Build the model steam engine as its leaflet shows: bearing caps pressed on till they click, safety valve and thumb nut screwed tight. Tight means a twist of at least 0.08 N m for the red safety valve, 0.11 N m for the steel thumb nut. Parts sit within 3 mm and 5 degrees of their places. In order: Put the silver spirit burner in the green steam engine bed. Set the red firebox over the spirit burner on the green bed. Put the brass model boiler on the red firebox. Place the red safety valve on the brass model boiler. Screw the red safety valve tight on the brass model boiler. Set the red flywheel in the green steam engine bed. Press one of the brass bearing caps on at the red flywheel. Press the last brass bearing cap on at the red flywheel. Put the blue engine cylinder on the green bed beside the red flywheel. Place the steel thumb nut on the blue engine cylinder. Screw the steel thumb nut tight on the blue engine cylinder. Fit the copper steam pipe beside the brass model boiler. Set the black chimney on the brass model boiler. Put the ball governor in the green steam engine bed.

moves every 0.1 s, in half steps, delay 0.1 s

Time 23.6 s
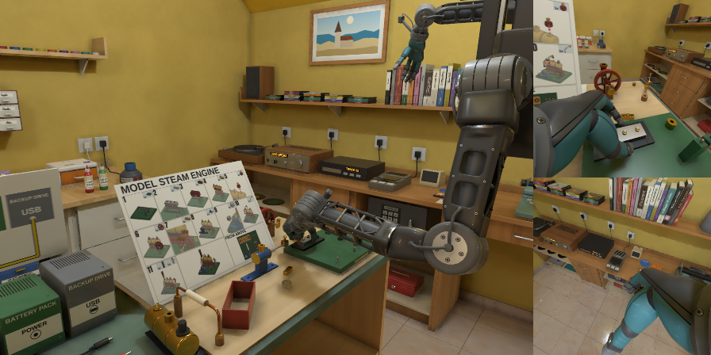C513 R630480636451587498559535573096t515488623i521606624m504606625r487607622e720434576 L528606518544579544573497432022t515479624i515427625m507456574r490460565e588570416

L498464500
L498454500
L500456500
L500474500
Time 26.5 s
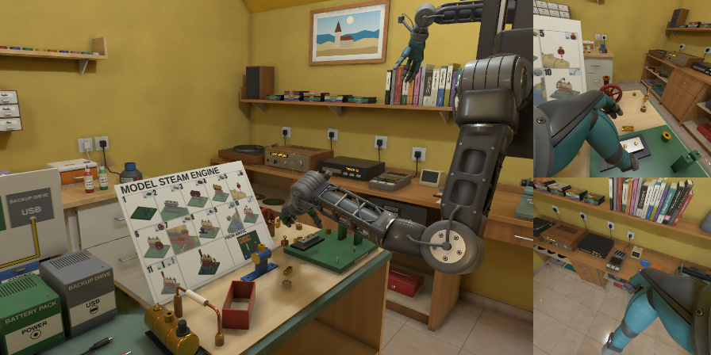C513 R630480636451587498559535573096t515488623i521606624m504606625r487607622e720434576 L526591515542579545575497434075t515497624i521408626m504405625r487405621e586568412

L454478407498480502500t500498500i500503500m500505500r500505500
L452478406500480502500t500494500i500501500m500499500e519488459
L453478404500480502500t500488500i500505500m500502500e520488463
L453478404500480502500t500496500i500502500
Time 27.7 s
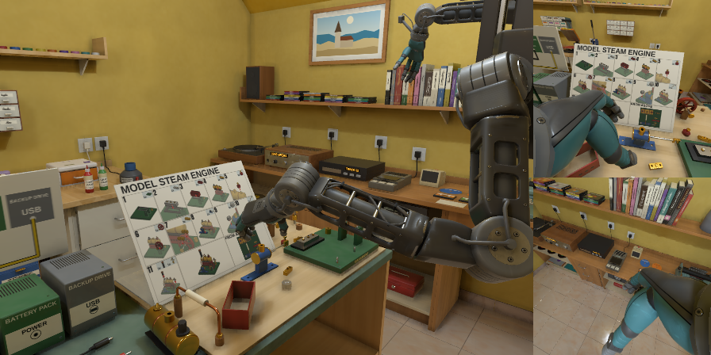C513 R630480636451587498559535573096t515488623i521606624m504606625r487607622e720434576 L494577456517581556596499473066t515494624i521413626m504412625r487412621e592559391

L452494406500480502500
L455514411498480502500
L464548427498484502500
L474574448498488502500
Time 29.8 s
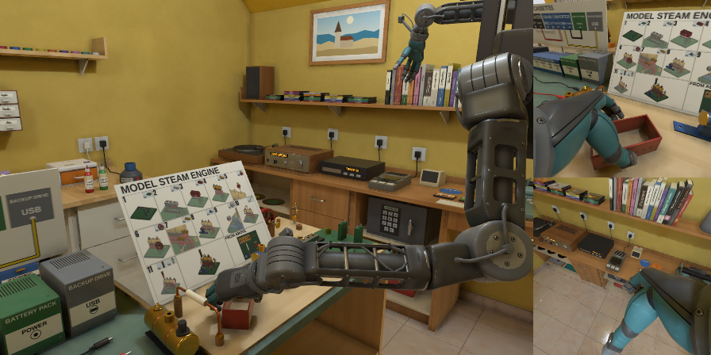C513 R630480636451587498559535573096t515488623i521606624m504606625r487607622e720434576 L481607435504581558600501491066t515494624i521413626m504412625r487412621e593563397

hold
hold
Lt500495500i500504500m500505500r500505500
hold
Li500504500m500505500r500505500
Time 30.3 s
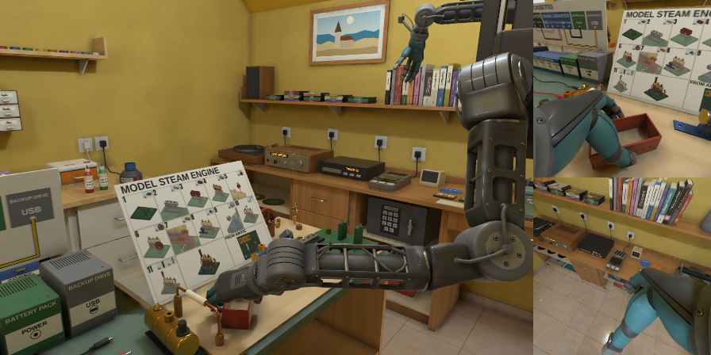C513 R630480636451587498559535573096t515488623i521606624m504606625r487607622e720434576 L481608435504581558600501492060t515490624i521415626m504416625r487415621e593563397

Lt500496500i500504500m500505500r500505500
Lt500496500i500504500m500505500r500505500
Lt500501500i500505500m500505500r500505500
Li500505500m500499500r500505500
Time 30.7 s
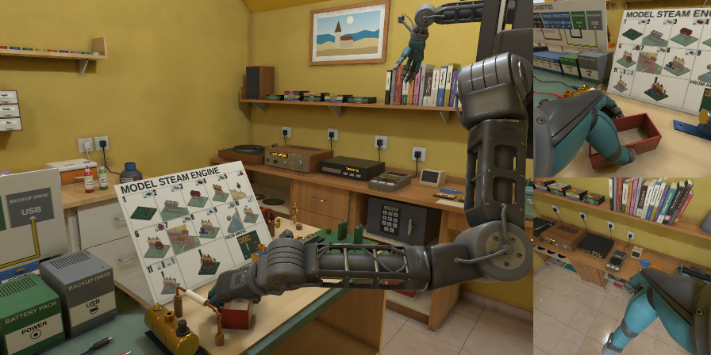C513 R630480636451587498559535573096t515488623i521606624m504606625r487607622e720434576 L481608435504581558600501492054t515489625i521420626m504420625r487420622e593563397

Li500505500m500499500r500499500
Li501500500m501500500r501500500
Lt501488499i500504499m500504499r500501500
Lt501478497i500509498m500507499
Lt502472495i499515497m500508498r500504500
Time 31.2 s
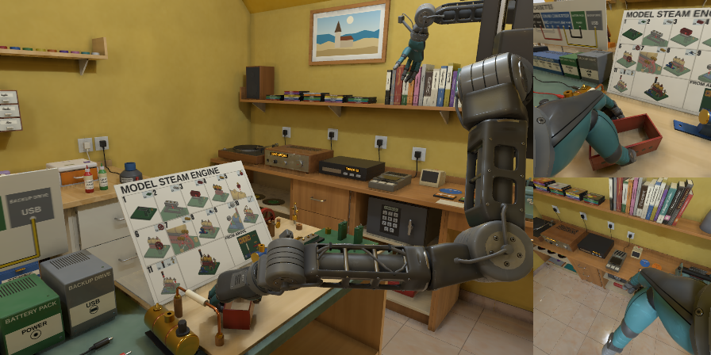C513 R630480636451587498559535573096t515488623i521606624m504606625r487607622e720434576 L481608435504581558600501492052t515488624i521422625m504421625r487421622e593563397

Lt501474496
L500486500t501473495i500517497m500509498r500505499
L500462500
L500434502m500509499
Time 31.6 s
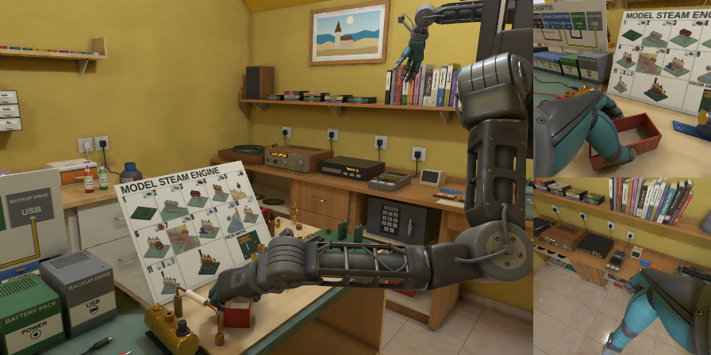C513 R630480636451587498559535573096t515488623i521606624m504606625r487607622e720434576 L481604435504581558600501492050t516488624i521422625m504422625r487423621e593563396

L503416507500502500500
L510410520500506500500
L520416539500510500500
L530434561500514500500
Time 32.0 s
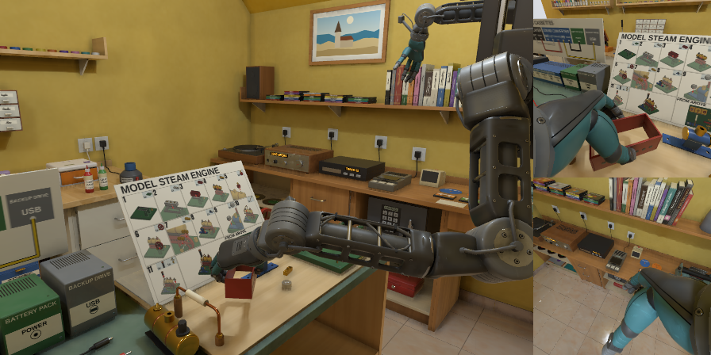C513 R630480636451587498559535573096t515488623i521606624m504606625r487607622e720434576 L484587439506582557599501488050t516488624i521423625m504423625r487423621e593560392

L541458578500518500500
L546478585502520498500
L547492589502520498500
L546498591500520500500
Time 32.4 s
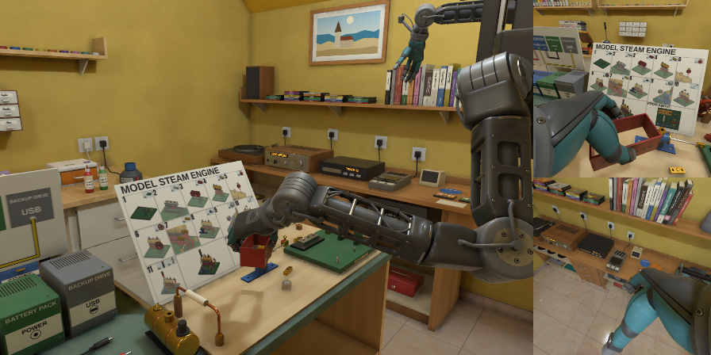C513 R630480636451587498559535573096t515488623i521606624m504606625r487607622e720434576 L494581456514581556597501475050t516488624i521423625m504423625r487423621e593561393

L546500591500520500500
L547500589500520500500
L547498589502520500500
L546498591500520500500t499473495m501508498r501504500
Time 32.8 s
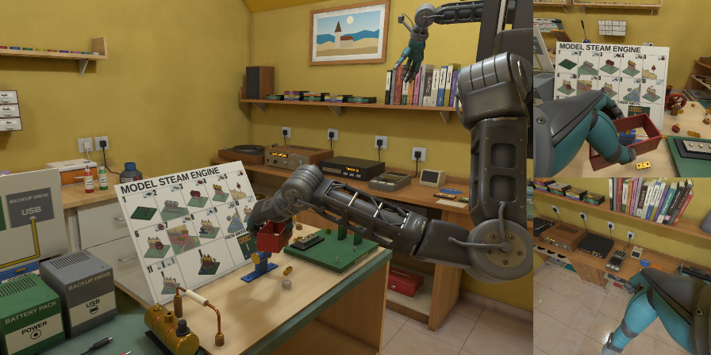C513 R630480636451587498559535573096t515488623i521606624m504606625r487607622e720434576 L504581475522582553592501461050t516488624i521423625m504423625r487423621e593563396

L546500591500520498500e486512528
L546500591500520498500e485514532
L548500592500520500500
L547498589500520500500
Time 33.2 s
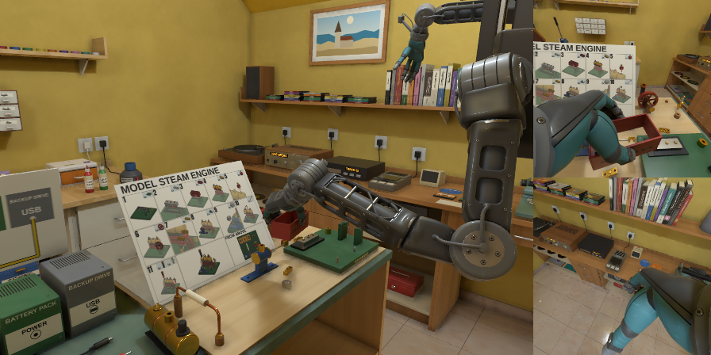C513 R630480636451587498559535573096t515488623i521606624m504606625r487607622e720434576 L515581494530582549585500448050t514488624i521423625m504422625r488422622e589565403

L547498589500520500500
L547506589502520498500
L544520585502518498500
L535536567500514500500
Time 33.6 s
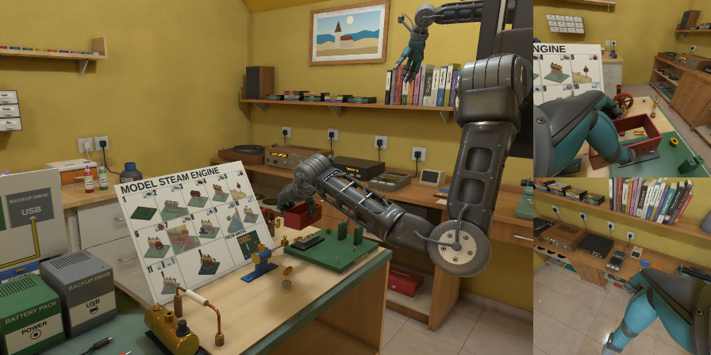C513 R630480636451587498559535573096t515488623i521606624m504606625r487607622e720434576 L525583513538581545577500436050t514488624i521423625m504422625r488422622e585568411

L520554541500510500500t501472495i499515497
L510556519
L503542505
L500526498
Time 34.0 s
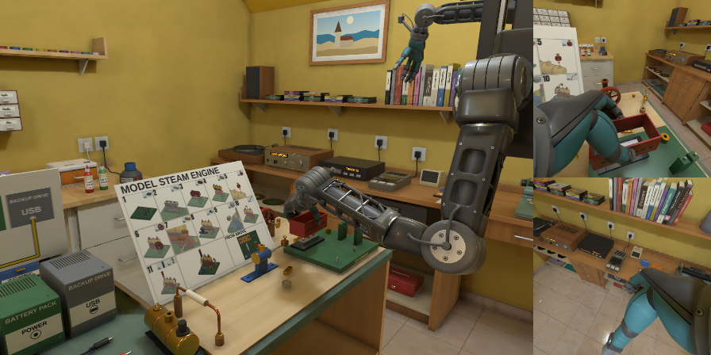C513 R630480636451587498559535573096t515488623i521606624m504606625r487607622e720434576 L529593518540581543574500433050t515488624i521423625m504422625r488422622e586569414

hold
L500502500
hold
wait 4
L500516502495500503500
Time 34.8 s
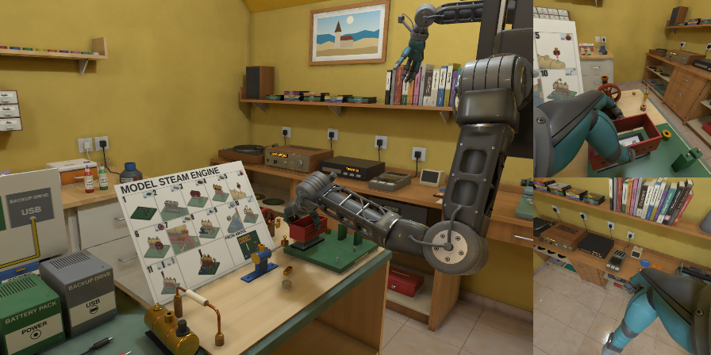C513 R630480636451587498559535573096t515488623i521606624m504606625r487607622e720434576 L529595518539581543574500433050t515488624i521423625m504422625r488422622e586569414

L499530504493498505500t502473495r500505499
L499522504
L500506500
hold
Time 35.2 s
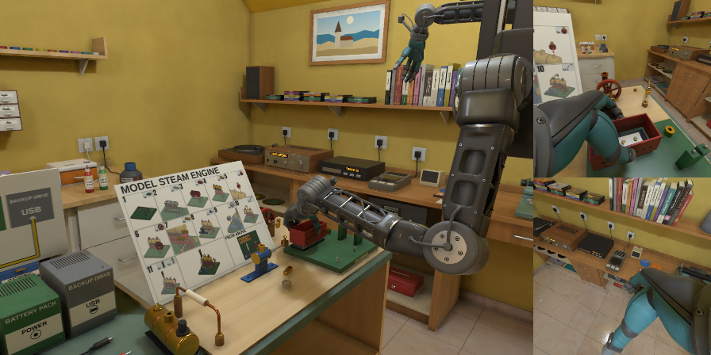C513 R630480636451587498559535573096t515488623i521606624m504606625r487607622e720434576 L528599519537583541575499434050t515488624i521423625m504423625r488423622e587569415

hold
L500500500
L500504500498502500500
L500506500
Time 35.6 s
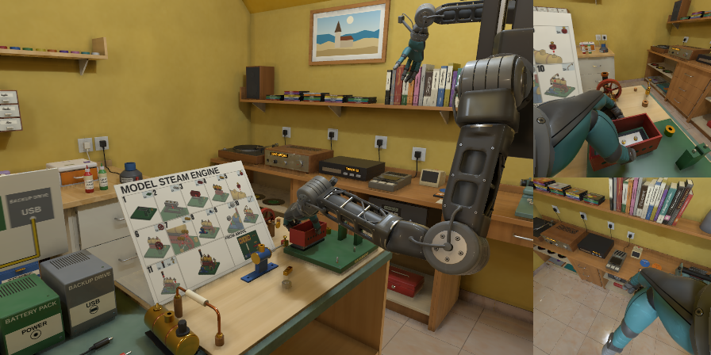C513 R630480636451587498559535573096t515488623i521606624m504606625r487607622e720434576 L529599519538583541574499433050t516488624i521423625m504423625r488423622e587569415

L498504502
L500504500
L500504500
L500504500
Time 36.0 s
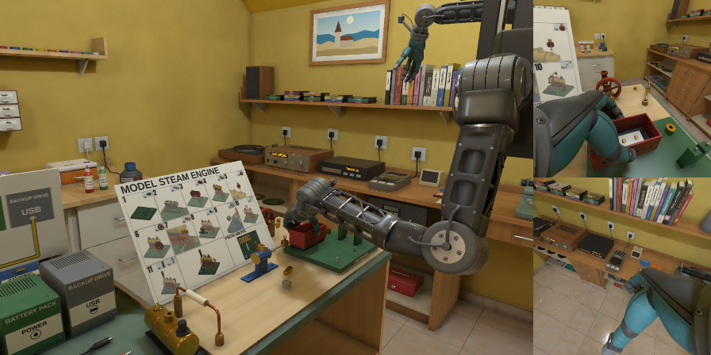C513 R630480636451587498559535573096t515488623i521606624m504606625r487607622e720434576 L528600519538583540574499433050t516488624i521423625m504423625r488423622e587569415

hold
L500502500
L500504500
L500506500
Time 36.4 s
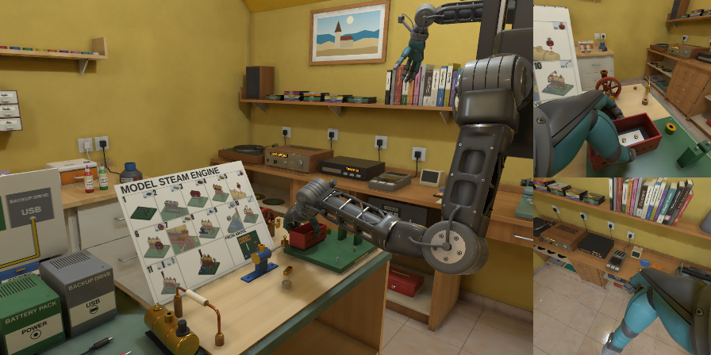C513 R630480636451587498559535573096t515488623i521606624m504606625r487607622e720434576 L528601519538583540574499433050t515488624i521423625m504423625r488423622e587569415

L500508500
L500510498
L500510498
L500510498
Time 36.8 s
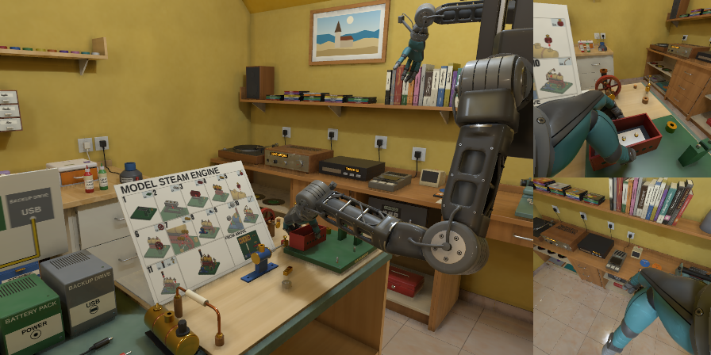C513 R630480636451587498559535573096t515488623i521606624m504606625r487607622e720434576 L528603519538583540574499433050t515488624i521423625m504423625r488423622e587569415

L502508500
L502508500t500472495
hold
hold
L500500500500500500500
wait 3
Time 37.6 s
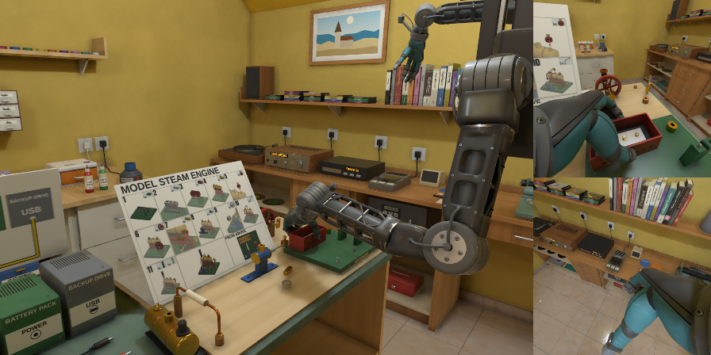C513 R630480636451587498559535573096t515488623i521606624m504606625r487607622e720434576 L528603519537583541574500433052t515490624i521423625m504423625r488423621e587569415

L500500500
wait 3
Lt500480497i500510499m500505499r501503499
Lt500494500i500503500m500502500r500501500
Lt500501500i500499500m500499500r500499500
Lt500503500i500497500m500497500r500497500
Lt500504500i500494500m500494500r500493500
Lt500506500i500490500m500490500r500490500
Lt500503500i500493500m500493500
Lt500501500
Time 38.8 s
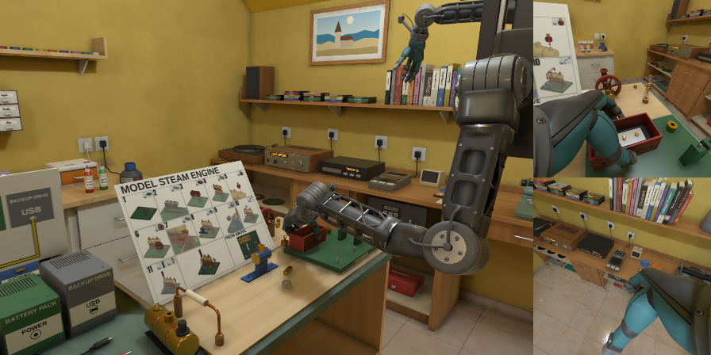C513 R630480636451587498559535573096t515488623i521606624m504606625r487607622e720434576 L528603519537583541574499433065t515495625i521415625m504415625r488414622e587569415

Lt500499500
Lt500499500
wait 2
L500478500t500501500i500498500m500498500r500498500
L498452498498498498500
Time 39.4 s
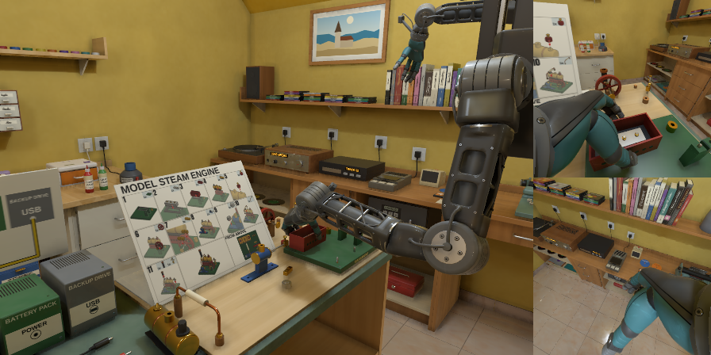C513 R630480636451587498559535573096t515488623i521606624m504606625r487607622e720434576 L528601519538583541574499433067t515494624i521413625m504413625r488412622e587569415

L492426490498496498500
L484414478498492498500t500501500
L469422455496486497500
L455442433495478495500
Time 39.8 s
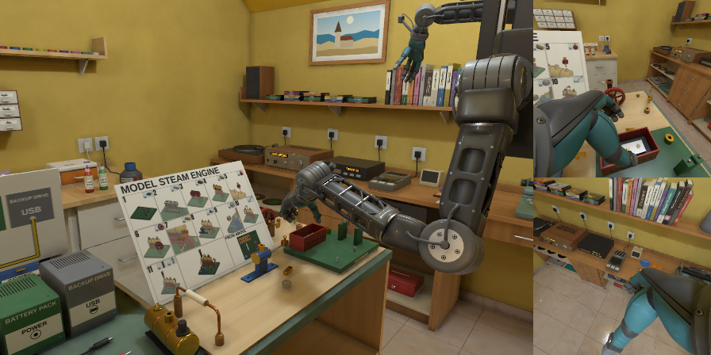C513 R630480636451587498559535573096t515488623i521606624m504606625r487607622e720434576 L525585514536583542578497438069t515495624i521411625m504411625r488410622e583567412

L445468419495472493500
L443488412495470493500
L441498410495470495500
L439500410493470494500e508494479
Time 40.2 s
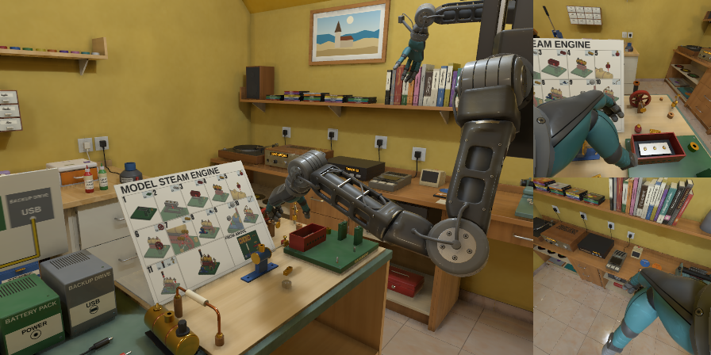C513 R630480636451587498559535573096t515488623i521606624m504606625r487607622e720434576 L512581496531583546589491456069t515495624i521411625m504411625r488410622e584565405

L441500412493470492500
L441500412493470492500
L441500410493470494500
L441500412493470494500
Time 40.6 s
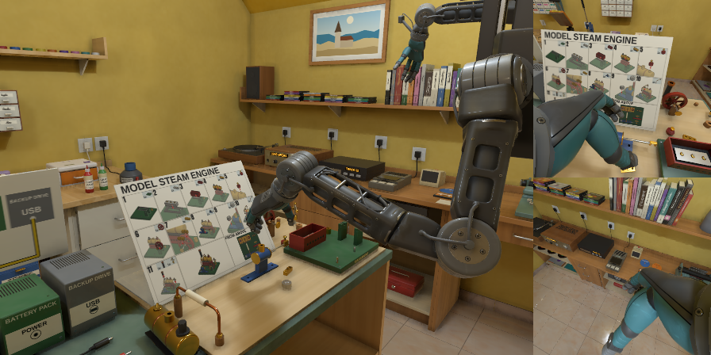C513 R630480636451587498559535573096t515488623i521606624m504606625r487607622e720434576 L499581478525584548596485477069t515495624i521411625m504411625r488410622e584563402

L441500412493470494500
L439500412493470494500
L441500412495470495500
L441500412495468495500
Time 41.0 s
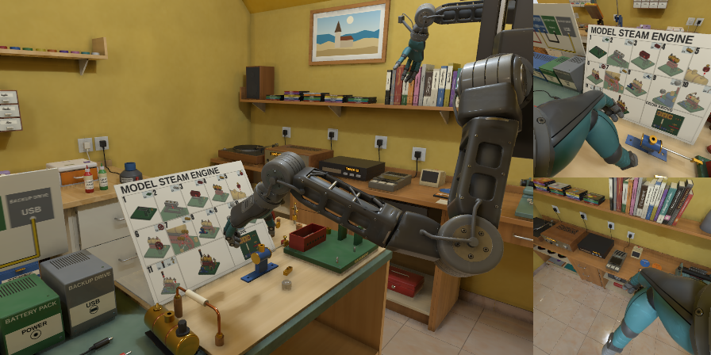C513 R630480636451587498559535573096t515488623i521606624m504606625r487607622e720434576 L486581459518585549598480499069t515495624i521411625m504411625r488410622e581561399

L441500412493468494500
L441500412493470494500
L441498412493470494500
L441500412493470492500
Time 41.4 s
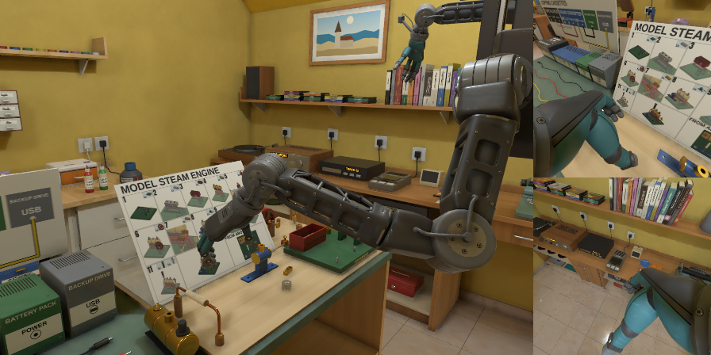C513 R630480636451587498559535573096t515488623i521606624m504606625r487607622e720434576 L472581441510587549595476522069t515495624i521411625m504411625r488410622e575558398

L441500412493470492500
L441500412493470494500
L442502414493468494500
L442508414493470494500
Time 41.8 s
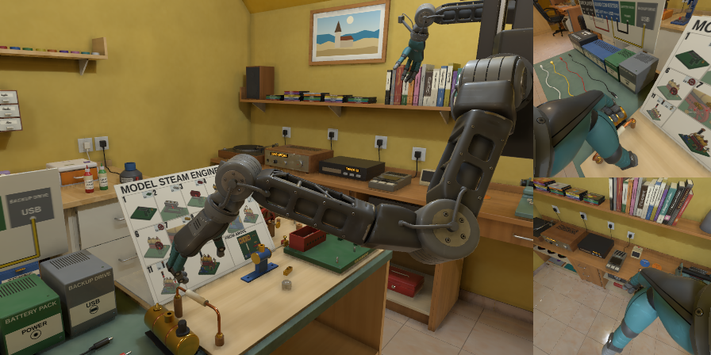C513 R630480636451587498559535573096t515488623i521606624m504606625r487607622e720434576 L459581422504588547586473543069t515495624i521411625m504411625r488410622e567553398

L449528424493472494500
L456552436495478497500
L474572460496486499500
L490574481496492499500
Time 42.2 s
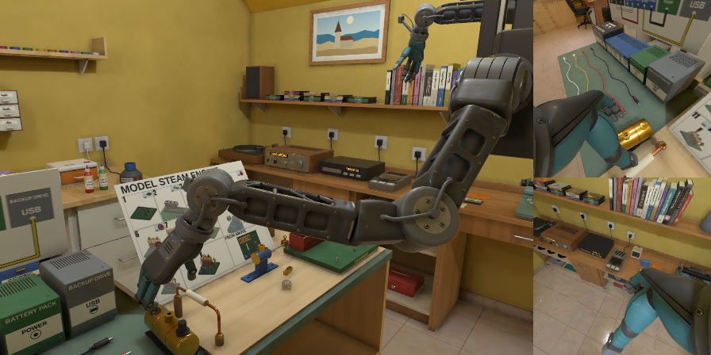C513 R630480636451587498559535573096t515488623i521606624m504606625r487607622e720434576 L449591408500590545577472557069t515495624i521411625m504411625r488410622e560549400

L499560496
L500540500
L500520500500500502500
hold
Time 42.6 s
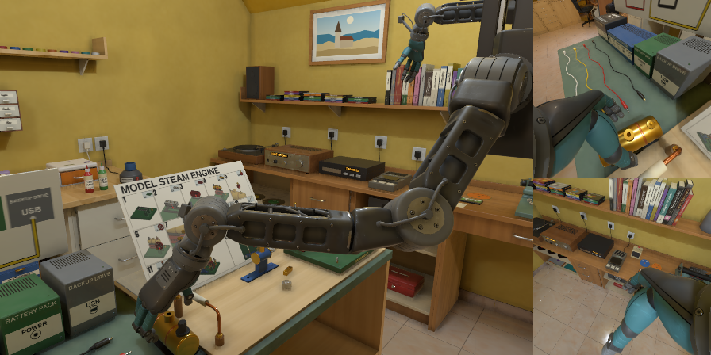C513 R630480636451587498559535573096t515488623i521606624m504606625r487607622e720434576 L449600407499590544576472559069t515495624i521411625m504411625r488410622e560551401

L500502502
hold
hold
hold
L499512504
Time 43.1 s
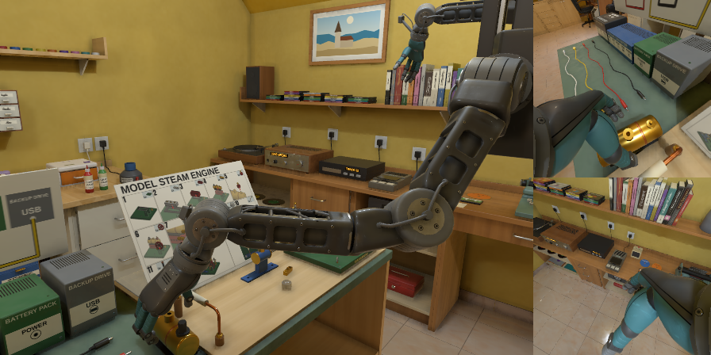C513 R630480636451587498559535573096t515488623i521606624m504606625r487607622e720434576 L449600408499590544576472559069t515495624i521411625m504411625r488410622e560551402

L497526505502502502500
L498536508
L498534508
L499528506
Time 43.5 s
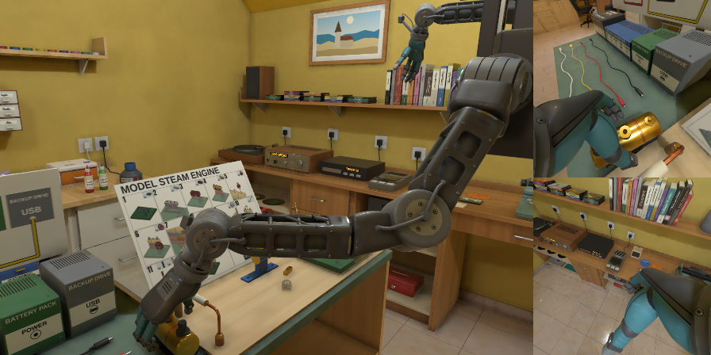C513 R630480636451587498559535573096t515488623i521606624m504606625r487607622e720434576 L449606409499590544577473558069t515495624i521411625m504411625r488410622e560552404

L501522504
L502512502
hold
L498500500
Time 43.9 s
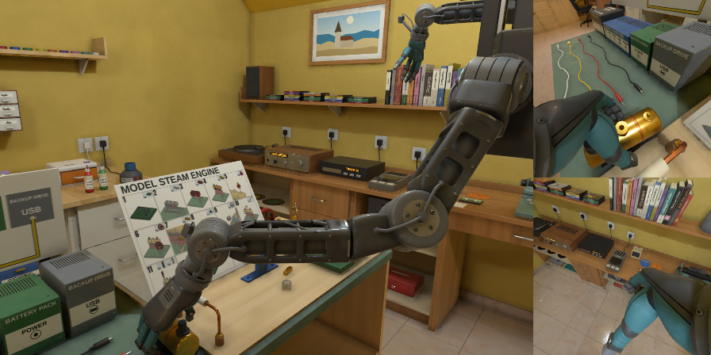C513 R630480636451587498559535573096t515488623i521606624m504606625r487607622e720434576 L449609410498590544577473558069t515495624i521411625m504411625r488410622e560552405

hold
Lt500495500i500505500m500505500r500505500
hold
Li500505500m500505500r500505500
Lt500496500i500505500m500505500r500505500
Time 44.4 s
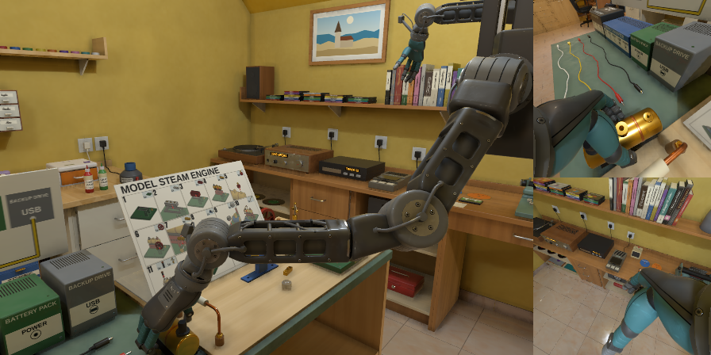C513 R630480636451587498559535573096t515488623i521606624m504606625r487607622e720434576 L449609410498590544577473558060t515491624i521416625m504416625r488415622e559552405

Lt500496500i500505500m500505500r500505500
Lt500496500i500505500m500505500r500505500
Lt500496500i500505500m500505500r500505500
Lt500496500i500505500m500505500r500505500
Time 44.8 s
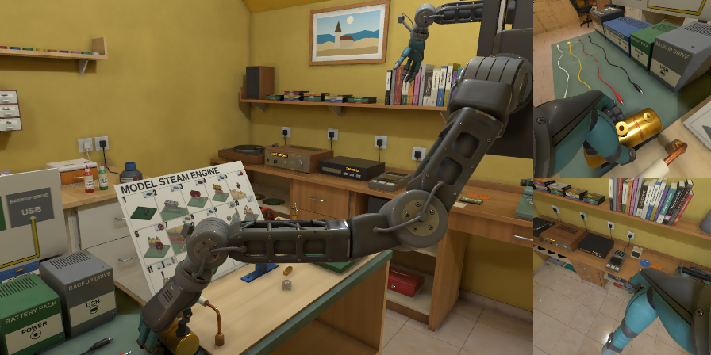C513 R630480636451587498559535573096t515488623i521606624m504606625r487607622e720434576 L449609410498590544577473558050t515487624i521422625m504422625r488421622e559552405

Lt500496500i500505500m500505500r500505500
Lt500501500i500499500m500505500r500505500
Lt500494500i500503500m500501500r500505500
Lt501480496i500510498m500504498
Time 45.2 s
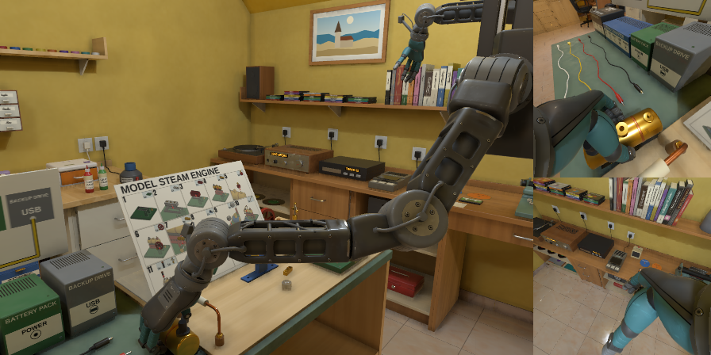C513 R630480636451587498559535573096t515488623i521606624m504606625r487607622e720434576 L449609409498590544577473558047t515486625i521423625m504425626r488427622e559552405

Lt502467492i500518497m500507498
Lt502466490i500519495m500509497r500505499
Lt502465490i499521495m500511497r500506499
Lm500512497
hold
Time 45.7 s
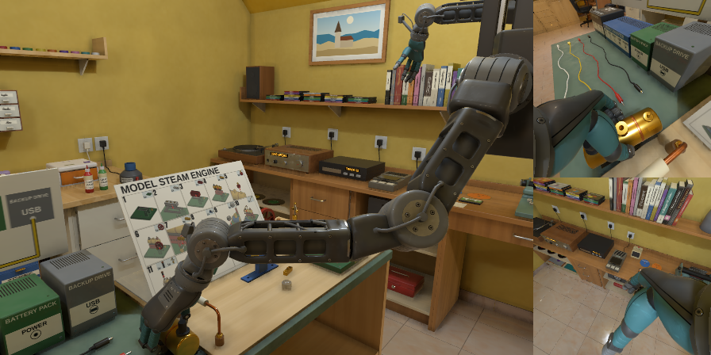C513 R630480636451587498559535573096t515488623i521606624m504606625r487607622e720434576 L449609410498590544577473558043t515483624i520425625m504425625r487427622e560552405

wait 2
L500472500
L500444500
L498414498e501486474
L500402500
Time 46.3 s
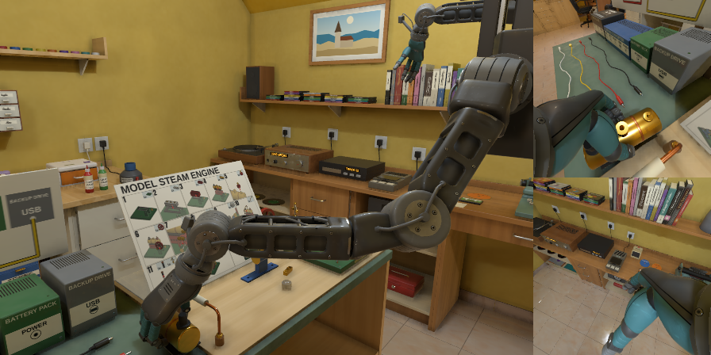C513 R630480636451587498559535573096t515488623i521606624m504606625r487607622e720434576 L449602410498590544577473558043t516483625i520425625m504425625r487428622e560551402

L508396512500506500500
L518406530500512500500
L536434554500522500500
L550464574500528500500
